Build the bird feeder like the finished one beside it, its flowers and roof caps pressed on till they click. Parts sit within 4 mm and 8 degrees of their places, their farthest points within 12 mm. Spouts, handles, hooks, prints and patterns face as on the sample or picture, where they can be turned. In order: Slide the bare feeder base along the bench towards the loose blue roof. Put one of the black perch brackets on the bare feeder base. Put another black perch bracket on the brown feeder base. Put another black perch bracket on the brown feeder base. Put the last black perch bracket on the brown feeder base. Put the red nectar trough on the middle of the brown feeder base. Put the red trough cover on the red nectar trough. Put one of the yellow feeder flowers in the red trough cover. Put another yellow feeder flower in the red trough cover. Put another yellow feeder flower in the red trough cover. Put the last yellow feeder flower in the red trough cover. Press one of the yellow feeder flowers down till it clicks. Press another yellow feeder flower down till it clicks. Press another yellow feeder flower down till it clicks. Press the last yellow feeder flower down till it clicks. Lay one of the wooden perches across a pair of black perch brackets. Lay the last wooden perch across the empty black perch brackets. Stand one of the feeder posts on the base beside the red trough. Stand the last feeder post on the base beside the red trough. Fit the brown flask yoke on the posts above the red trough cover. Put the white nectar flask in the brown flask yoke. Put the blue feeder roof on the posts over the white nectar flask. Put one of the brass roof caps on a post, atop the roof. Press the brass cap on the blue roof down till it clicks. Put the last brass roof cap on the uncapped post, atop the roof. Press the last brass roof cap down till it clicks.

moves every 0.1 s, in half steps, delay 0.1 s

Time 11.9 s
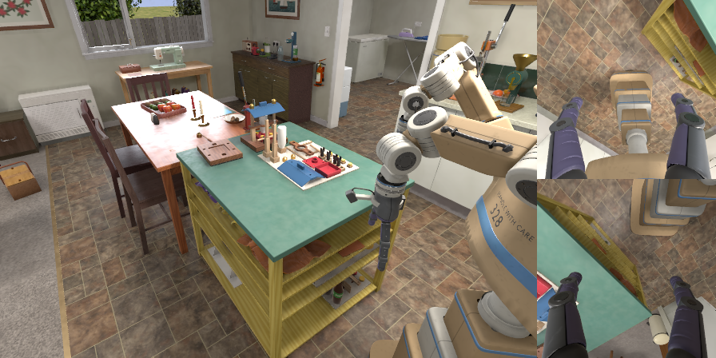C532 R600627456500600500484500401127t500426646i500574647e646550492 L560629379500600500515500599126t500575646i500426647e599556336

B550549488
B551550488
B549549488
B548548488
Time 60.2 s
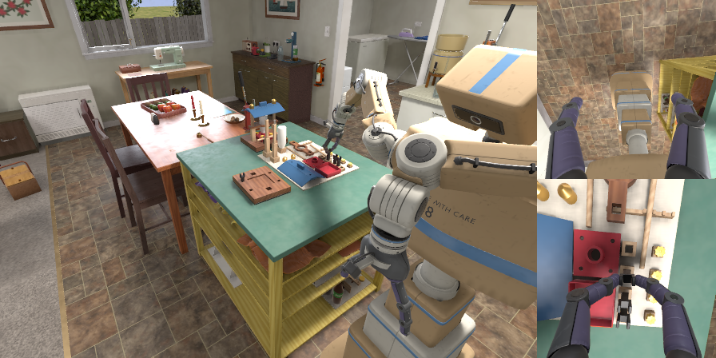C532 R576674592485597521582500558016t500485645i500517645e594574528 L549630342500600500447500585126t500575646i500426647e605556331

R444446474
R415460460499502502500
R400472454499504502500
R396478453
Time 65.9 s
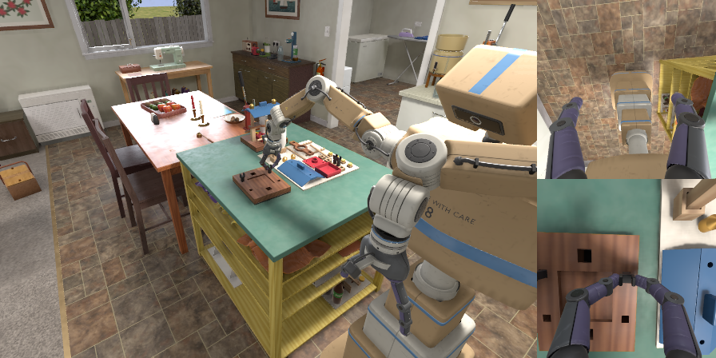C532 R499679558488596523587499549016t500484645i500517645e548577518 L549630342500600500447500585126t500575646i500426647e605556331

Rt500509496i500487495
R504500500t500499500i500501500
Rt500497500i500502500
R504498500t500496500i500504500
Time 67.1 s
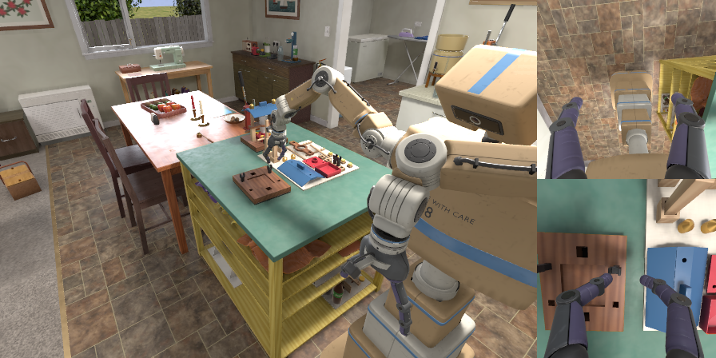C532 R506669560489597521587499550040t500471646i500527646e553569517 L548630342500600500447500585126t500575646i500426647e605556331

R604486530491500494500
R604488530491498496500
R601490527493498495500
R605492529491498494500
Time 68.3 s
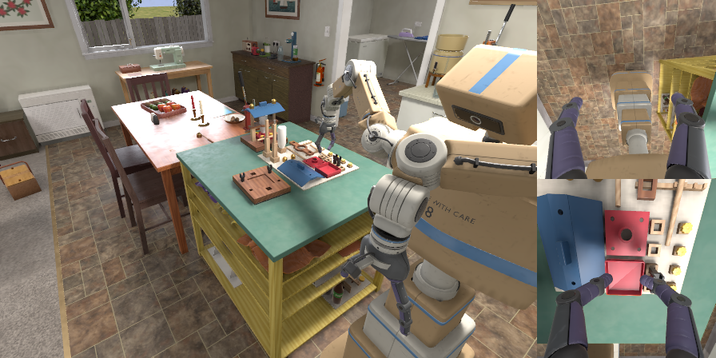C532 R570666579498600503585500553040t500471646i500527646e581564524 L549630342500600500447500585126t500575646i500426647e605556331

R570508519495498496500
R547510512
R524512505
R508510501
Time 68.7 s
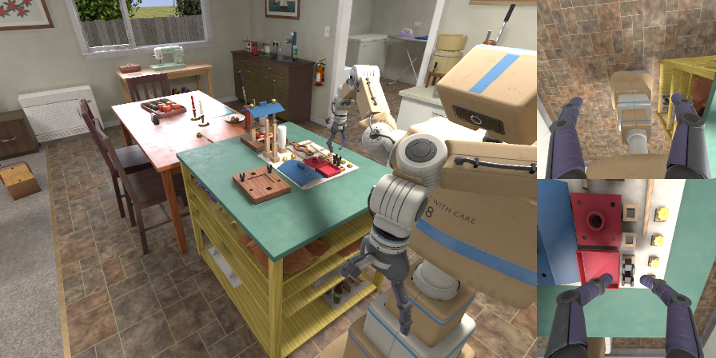C532 R582668582499600500584500554040t500471646i500527646e587569527 L549630342500600500447500585126t500575646i500426647e605556331

R504506500
hold
R503498499
hold
hold
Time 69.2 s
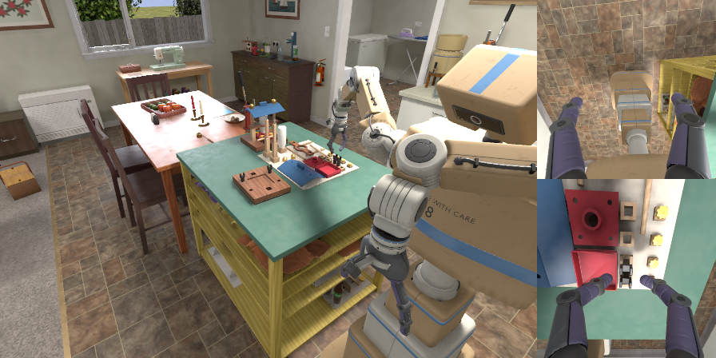C532 R583670582500600500585500553040t500471646i500527646e587570527 L549630342500600500447500585126t500575646i500426647e605556331

R503498499498500499500
R503500499t500504500i500496500
R500514500
R500530500t500504500i500496500
R500532500t500504500i500496500
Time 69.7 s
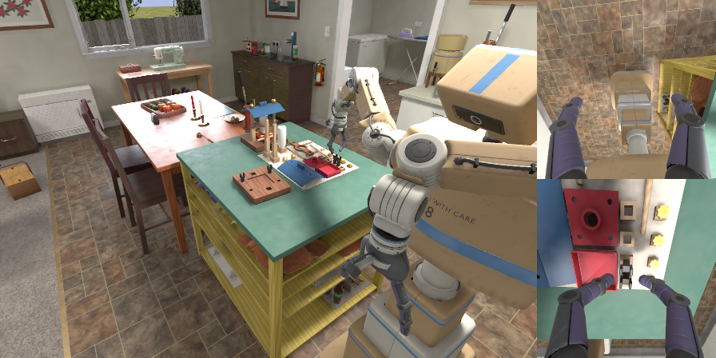C532 R583671582500600500584500554034t500474646i500525646e586572528 L549630342500600500447500585126t500575646i500426647e605556331

R502526501t500504500i500496500
R503516499t500504500i500496500
R503508499t500504500i500496500
Rt500504500i500496500
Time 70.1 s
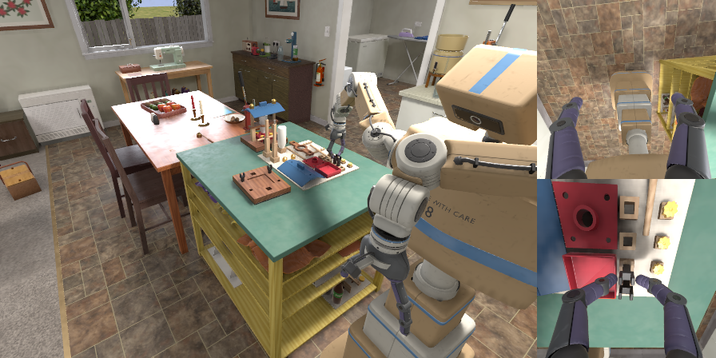C532 R582677582500600499584500554025t500479646i500521646e586576529 L549630342500600500447500585126t500575646i500426647e605556331

Rt500504500i500496500
Rt500503499i500495498
Rt500512495i500480492
Rt500522489i500468483
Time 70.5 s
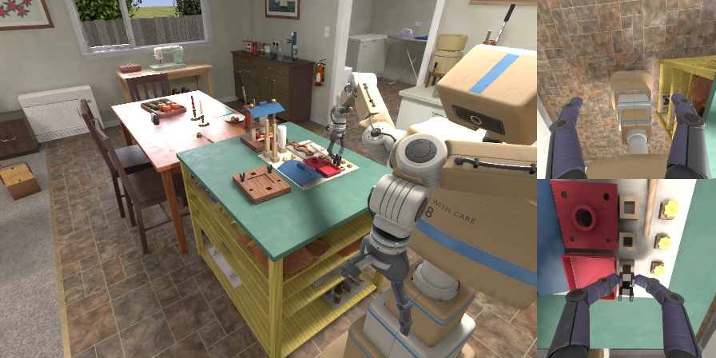C532 R583678583500600500584500553020t500482646i500518646e586576530 L549630342500600500447500585126t500575646i500426647e605556331

Rt500524487i500465480
Rt500525488i500465480
Rt500524488
hold
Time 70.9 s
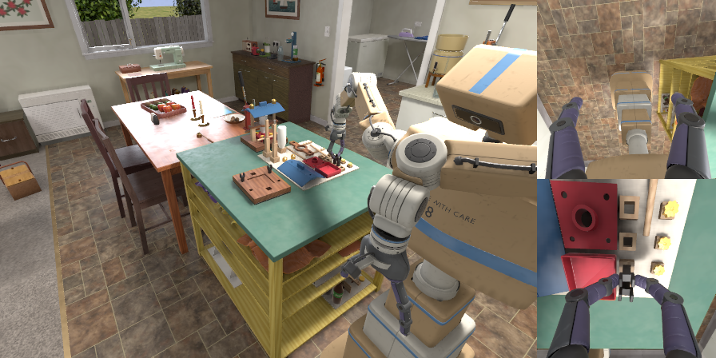C532 R583678583500600500584500553016t500484645i500517645e586576530 L549630342500600500447500585126t500575646i500426647e605556331

R501498498
hold
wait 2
R503484497
R501468496
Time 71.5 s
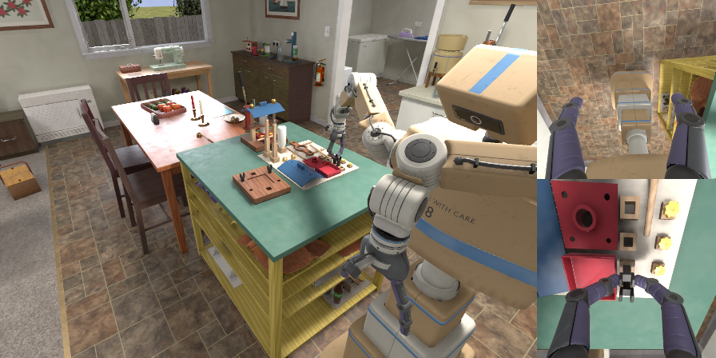C532 R582678582500600500584500553016t500484645i500517645e586576530 L549630342500600500447500585126t500575646i500426647e605556331

R492448493
R480436486
R452440468e484452474
R424454453499502502500
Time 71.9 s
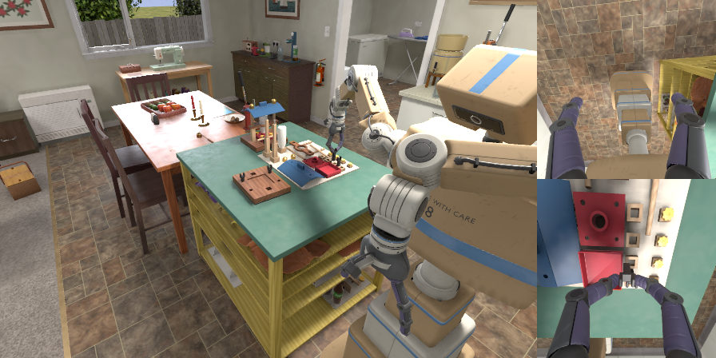C532 R579667580501600500585500553016t500484645i500517645e585569526 L549630342500600500447500585126t500575646i500426647e605556331

R407468446
R402478442
R403486440
R403490440
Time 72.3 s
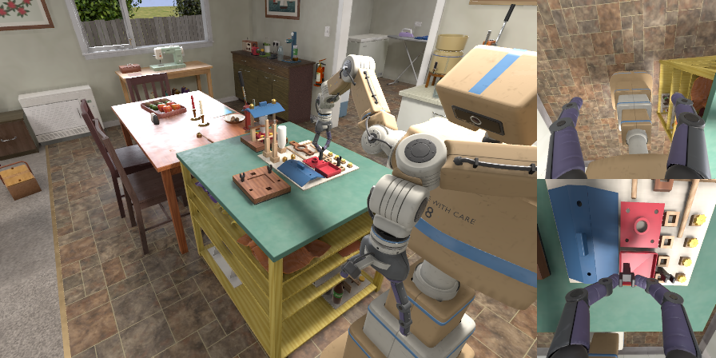C532 R559661569500600500585500553016t500484645i500517645e578560520 L548630342500600500447500585126t500575646i500426647e605556332

R403492440499502502500
R404494443
R402496442
R404500443
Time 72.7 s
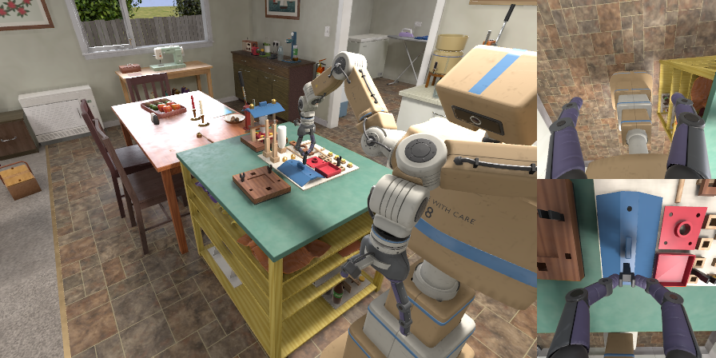C532 R538660557500600500585500552016t500484645i500517645e569556516 L549630342500600500447500585126t500575646i500426647e605556331

R403502440
R403502440497502501500
R405502441
R402504442
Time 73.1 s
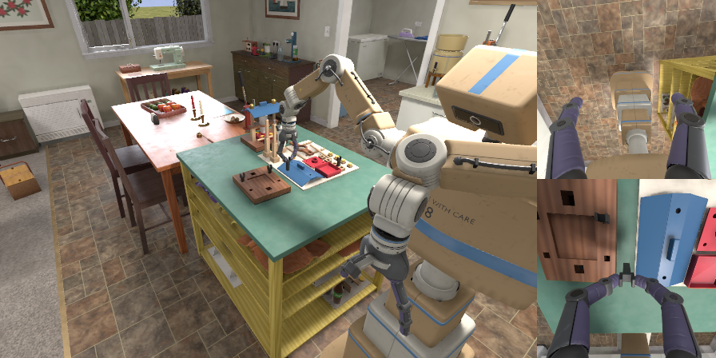C532 R517661544500600499586500551016t500484645i500517645e558558512 L548630342500600500447500585126t500575646i500426647e605556331

R402506442
R404506443
R405508441
R406510444500502504500
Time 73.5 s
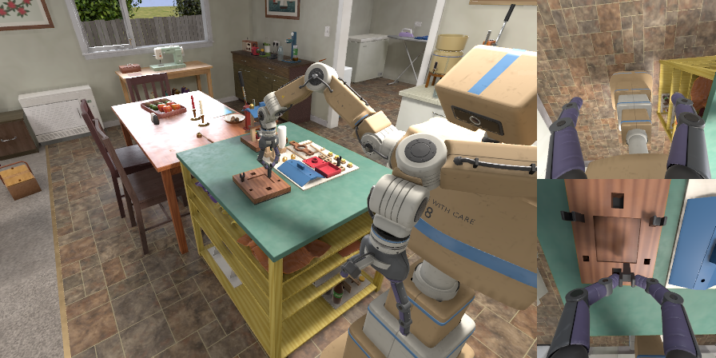C532 R496663532501600499586500551016t500484645i500517645e545564507 L548630342500600500447500585126t500575646i500426647e605556331

R418512451
R436512460
R459514473499500502500
R481514484
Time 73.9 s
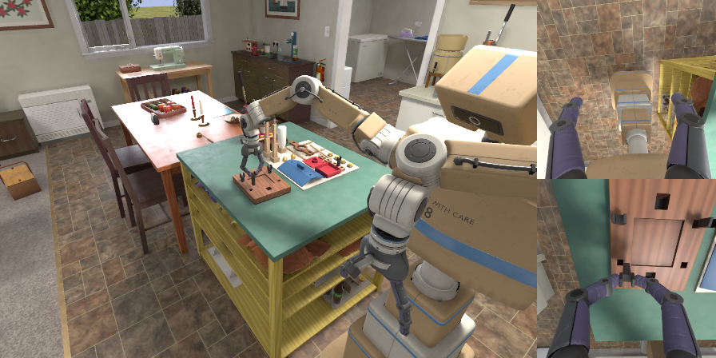C532 R479667523500600499586500550016t500484645i500517645e533572500 L548630342500600500447500585126t500575646i500426647e605556331

R494508493
R501502498
hold
hold
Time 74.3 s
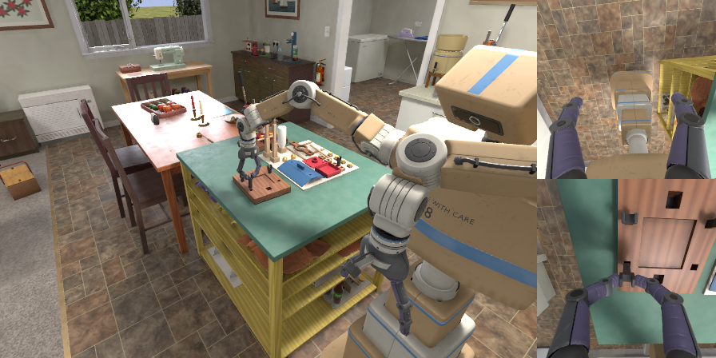C532 R477669521499600499586501550016t500484645i500517645e530575499 L548629342500600500447500585126t500575646i500426647e605556331

hold
hold
hold
R506496500
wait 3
R503498497
R503500497501502496500
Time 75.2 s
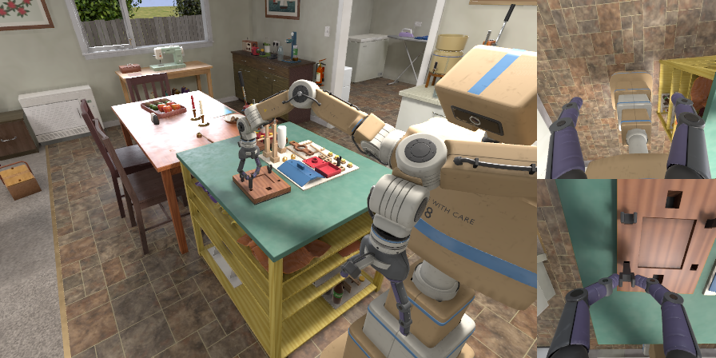C532 R478669522499600499586501550016t500484645i500517645e531575499 L548629342500600500447500585126t500575646i500426647e605556331

R503502497501504496500
R503506497
R504508500
R506508500
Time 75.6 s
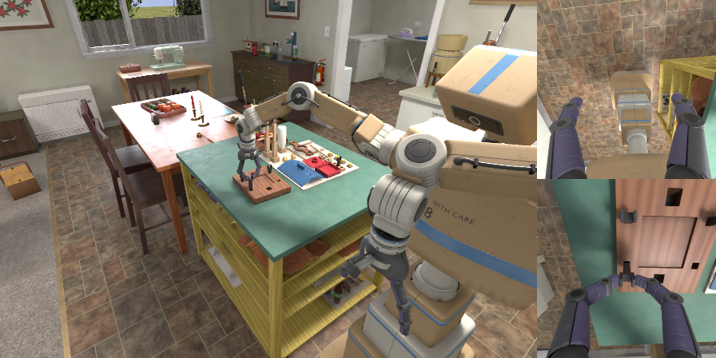C532 R477671521501600500587499549016t500484645i500517645e529576498 L548630342500600500447500585126t500575646i500426647e605556331

R504506500
R503506499
R503508499
R504510500
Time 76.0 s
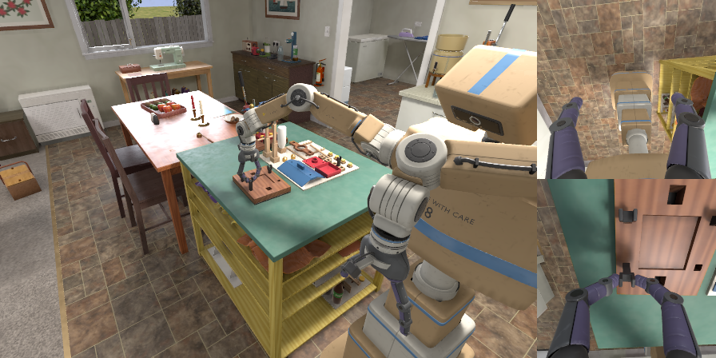C532 R477673521501600500587499549016t500484645i500517645e529577498 L549629342500600500447500585126t500575646i500426647e605556331

R504510500
R505510498
R505510498
R505510498
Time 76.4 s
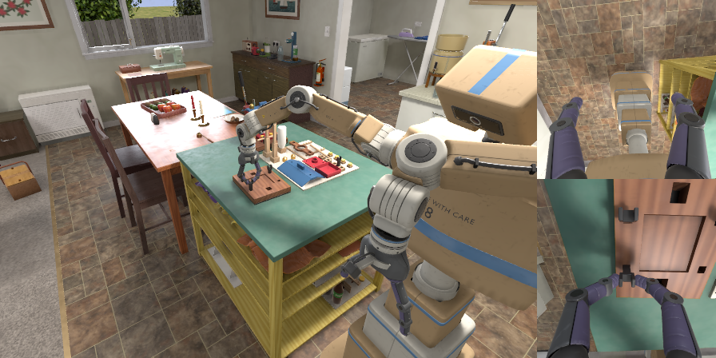C532 R477675521501600500587499549016t500484645i500517645e529579498 L548629342500600500447500585126t500575646i500426647e605556331

R504510500
R504510500
R506510500
R506510500
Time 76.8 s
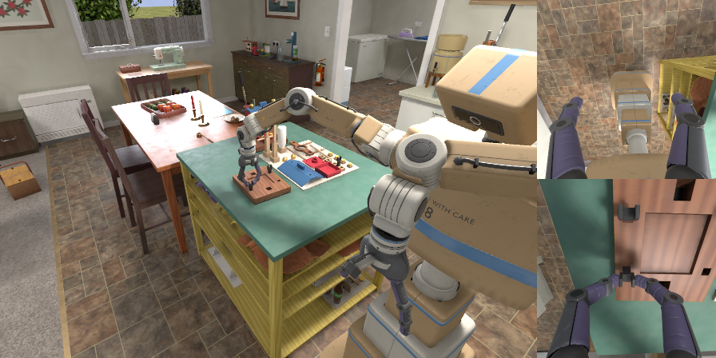C532 R477678521501600500587499549016t500484645i500517645e528581499 L548629342500600500447500585126t500575646i500426647e605556331

R506510500
R506514500501500498500
R506520500
R502498501500500500500
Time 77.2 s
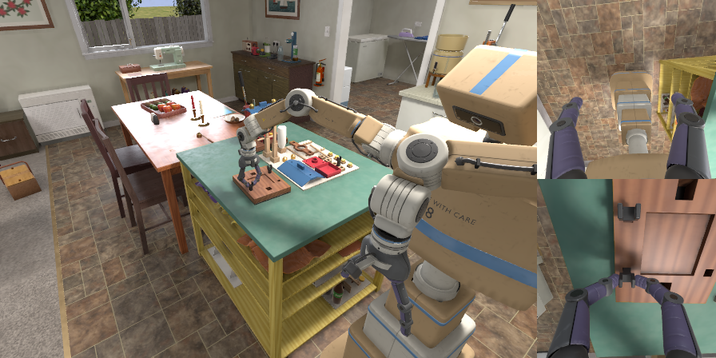C532 R477679521501600500587499549016t500484644i500516645e528582498 L549629342500600500447500585126t500575646i500426647e605556332

R504494500
hold
hold
hold
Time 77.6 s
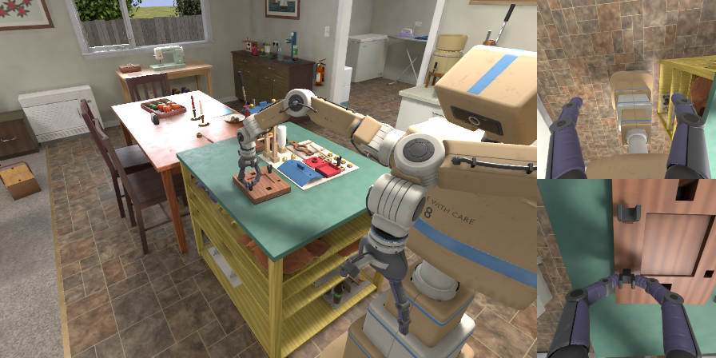C532 R477679522501600500587499549016t500484645i500516645e528581499 L548630343500600500447500585126t500575646i500426647e605556332

hold
R504496500t500521490i500469484
Rt500509497i500486495
Rt500499500i500501500
R505494498t500497500i500503500
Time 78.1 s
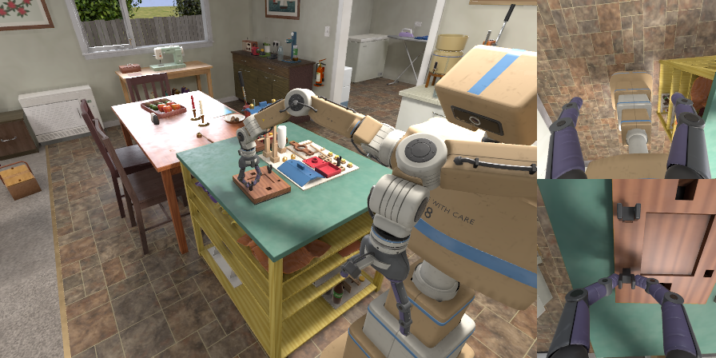C532 R477679521501600500587499549018t500483645i500517645e528581499 L548629342500600500447500585126t500575646i500426647e605556331

Rt500496500i500504500
R504492500t500491500i500509500
R504482500t500491501i500509501
R506470500i500506501
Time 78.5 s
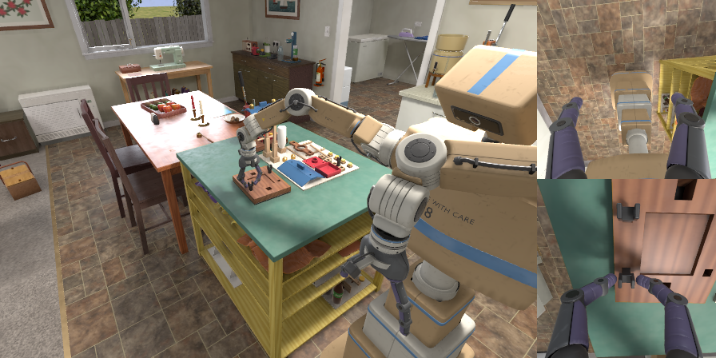C532 R478678521501600500587499549032t500475645i500524646e528581499 L548629342500600500447500585126t500575646i500426647e605556331

R514452503i500503501
R524438510
R557444525
R587462541
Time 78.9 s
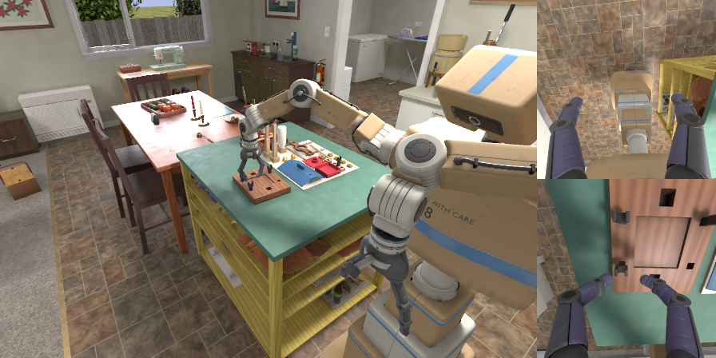C532 R481668523500600500587500549040t500471646i500528647e531574499 L548630342500600500447500585126t500575646i500426647e605556331

R603476549
R608482553
R609486552
R605490550
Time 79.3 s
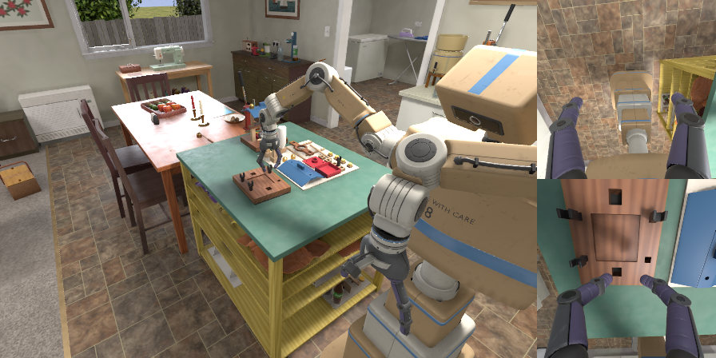C532 R502664534500600500587500549040t500471646i500528647e546564508 L549629342500600500447500585126t500575646i500426647e605556331

R607492551
R607494551
R608496553
R606496553
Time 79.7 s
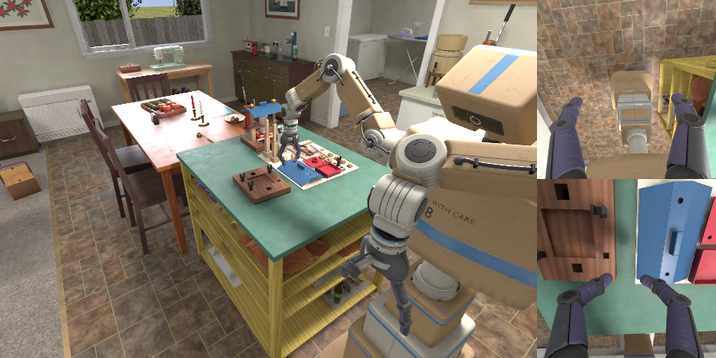C532 R524663544500600500587500549040t500471646i500528647e560558513 L549630342500600500447500585126t500575646i500426647e605556331

R606496553
R605498550500502500500
R605500550
R605500550
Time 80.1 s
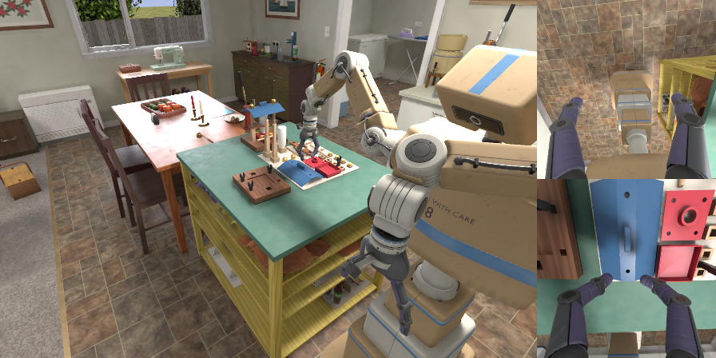C532 R546664556500600499588500548040t500471646i500528647e571556516 L549630342500600500447500585126t500575646i500426647e605556331

R606500553
R604502552
R606504553
R605508550
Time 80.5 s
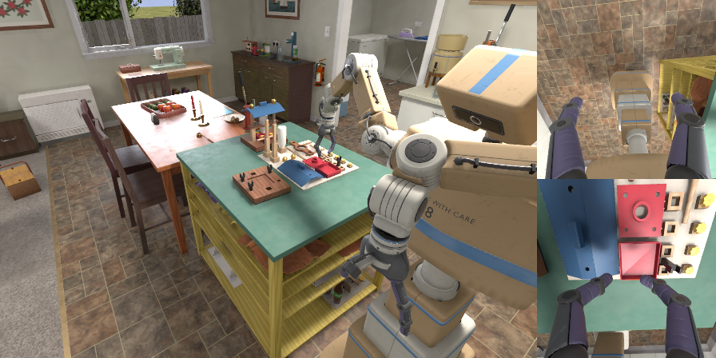C532 R568665567500600499588500548040t500471646i500528647e580558519 L549630342500600500447500585126t500575646i500426647e605556331

R590508544
R572510535
R549512522
R526514510
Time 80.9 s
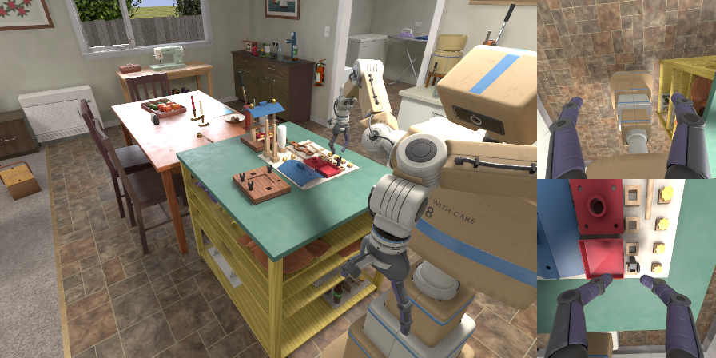C532 R585667576500600499588500548040t500471646i500528647e588564523 L549630342500600500447500585126t500575646i500426647e605556332

R511510504
R504506501
hold
hold
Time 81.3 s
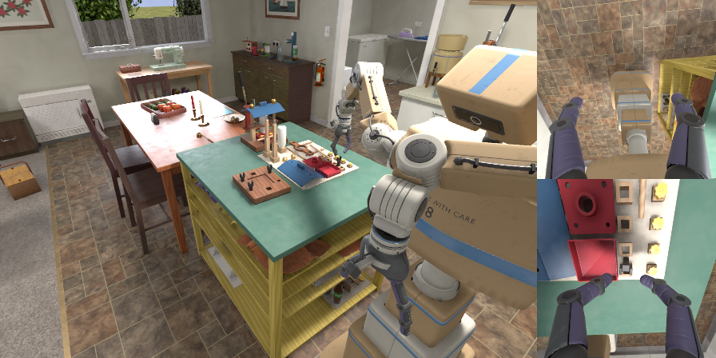C532 R587670577500600500588500548040t500471646i500528647e589566525 L549630342500600500447500585126t500575646i500426647e605556332

hold
hold
hold
R501498498
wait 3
R502514501499490502500t500505500i500495500
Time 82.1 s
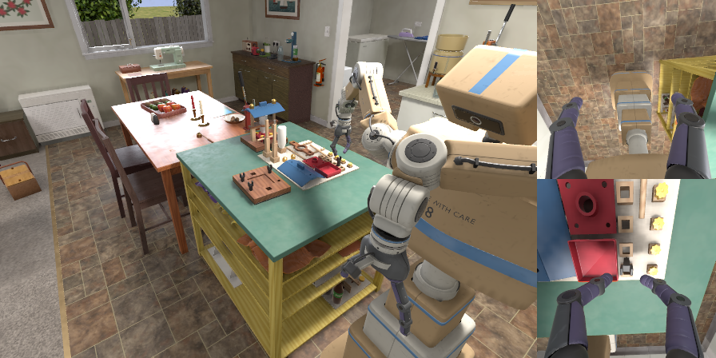C532 R586670577500600500588500548040t500471646i500528647e589566525 L549630342500600500447500585126t500575646i500426647e605556332

R500528500499480502500
R500532500502484501500t500505500i500495500
R502526501t500505500i500495500
R503516499t500505500i500495500
